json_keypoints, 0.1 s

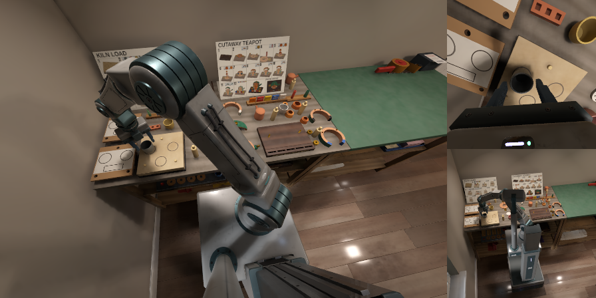R 411 425 935, -1 0 -100, 51 -86 0, 61. Base. Camera -10 139 1493, 51 -9 -86, -17 -99 0
{"arm": {"points": [411.2, 425.8, 1054.6, 390.1, 460.3, 934.6, 431.1, 390.6, 934.6]}, "base": [0.0, 0.0, 0.000]}

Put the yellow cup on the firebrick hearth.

{"arm": {"points": [430.2, 416.2, 1077.8, 409.0, 450.5, 957.8, 449.9, 380.9, 957.8]}}
